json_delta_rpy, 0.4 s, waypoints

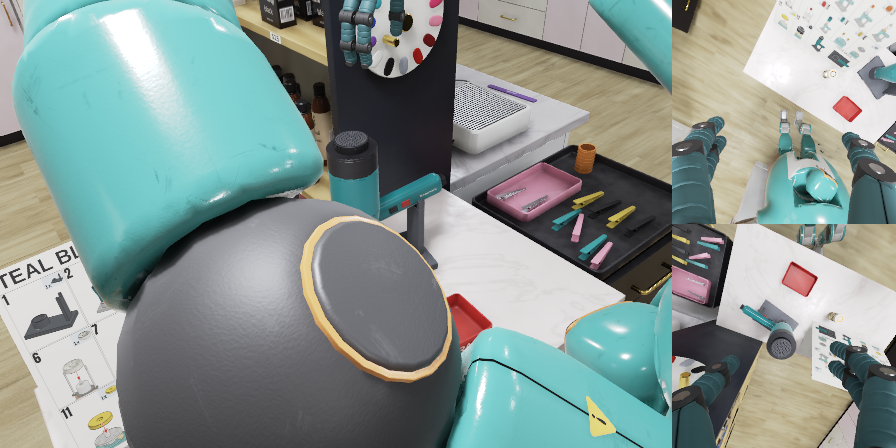R 513 -302 458, 2 0 -100, 5 100 0, 99, tips 0 -58 145, 12 57 147, -12 57 147. L 460 143 508, -1 -1 -100, 2 -100 1, 126, tips 0 74 146, 12 -73 147, -12 -73 147. Base. Camera 197 410 735, 40 -69 -60, -89 -45 -8

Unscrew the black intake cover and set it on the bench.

{"right": {"position": {"x": 38.3, "y": -9.7, "z": -32.9}, "rotation": {"roll": 0.3, "pitch": 0.5, "yaw": -36.8}, "grip": 0.63, "thumb": {"thumb_x": 0.0, "thumb_y": 13.6, "thumb_z": 0.5}, "index": {"index_x": 0.0, "index_y": -9.9, "index_z": 0.4}, "middle": {"middle_x": 0.0, "middle_y": -9.9, "middle_z": 0.4}}, "left": {"position": {"x": 6.4, "y": -50.0, "z": -50.6}, "rotation": {"roll": -9.1, "pitch": 6.6, "yaw": 13.3}, "grip": 0.75, "thumb": {"thumb_x": 0.0, "thumb_y": -16.2, "thumb_z": 0.2}, "index": {"index_x": 0.0, "index_y": 20.4, "index_z": 0.2}, "middle": {"middle_x": 0.0, "middle_y": 20.4, "middle_z": 0.2}}, "base": {"forward": -0.2, "left": -0.1, "turn_left": 0.0}}
